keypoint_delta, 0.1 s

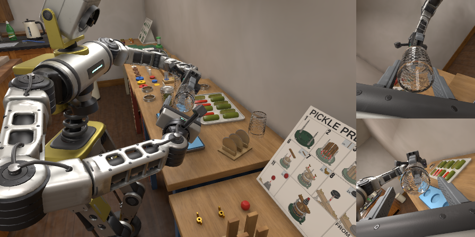R 4 319 617, 13 0 99, 86 50 -11, 88. L 16 319 711, -13 0 -99, -50 87 7, 59. Base. Camera 1413, -2 50 87, 100 3 0

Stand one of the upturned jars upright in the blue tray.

R504499527503504498493498501 L500500500505492500496509501 B500500500
